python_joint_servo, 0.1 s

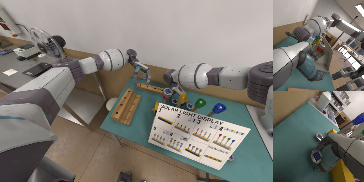R joints 105 16 -123 74 92 -93 159, 710 -130 33, -12 4 -99, -24 -97 -1, 65, tips 21 16 153, 34 102 155, 9 102 155. L joints 86 41 -81 69 145 -96 -29, 624 164 241, -88 -19 -44, -21 98 0, 36, tips 21 -19 153, 21 -97 155, 9 -55 93. Torso joints 521. Base. Camera 158 28 692, 62 23 -75, 35 -94 0
right.servo_j([1.827, 0.271, -2.155, 1.285, 1.610, -1.631, 2.777])
right.gripper.move(0.065)
right.move_thumb(0.021, 0.016, 0.153)
right.move_index(0.034, 0.102, 0.155)
right.move_middle(0.009, 0.102, 0.155)
left.servo_j([1.504, 0.707, -1.405, 1.204, 2.529, -1.669, -0.501])
left.gripper.move(0.036)
left.move_thumb(0.021, -0.019, 0.153)
left.move_index(0.021, -0.097, 0.155)
left.move_middle(0.009, -0.055, 0.093)
torso.move(0.521)
base.move(0.000, 0.000, 0.000)

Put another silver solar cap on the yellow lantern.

right.servo_j([1.810, 0.267, -2.156, 1.271, 1.600, -1.622, 2.777])
right.move_thumb(0.021, 0.014, 0.153)
left.gripper.move(0.037)
